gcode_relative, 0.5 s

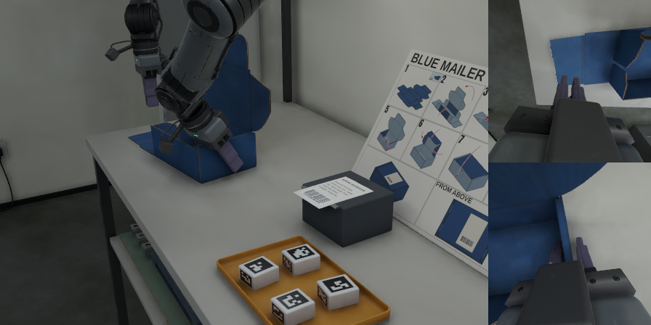R 369 -38 29, 52 1 -85, 14 -99 8, 27. L 312 299 96, 0 -6 -100, -12 -99 6, 11. Base. Camera -127 -1113 511, 41 83 -38, 89 -46 -4

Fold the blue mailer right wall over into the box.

T1 G91 G1 X-0.2 Y0.0 Z8.0 A-0.4 B0.1 C-0.1 S26.7
T2 G91 G1 X-6.2 Y50.6 Z-49.2 A-0.2 B0.3 C12.0 S0.3
